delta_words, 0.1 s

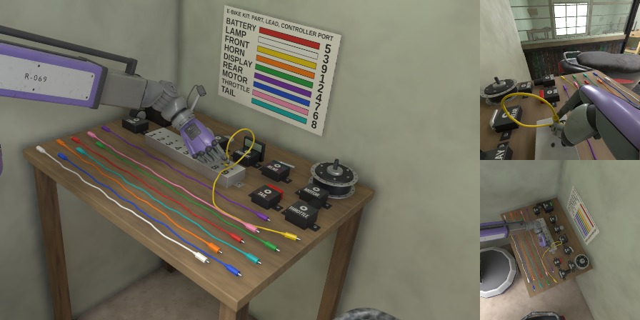R 11 593 1095, 63 75 22, 34 0 -94, 0, tips 14 38 122, 16 61 122, 7 32 70, -8 28 64, -17 30 56. Base. Camera 663, 4 48 88, 100 -9 0

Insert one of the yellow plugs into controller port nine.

R right 13 down 2 near 5 tipaway 0 open 1t502509496i501492498m500500500r500500498l501500501 B500500500
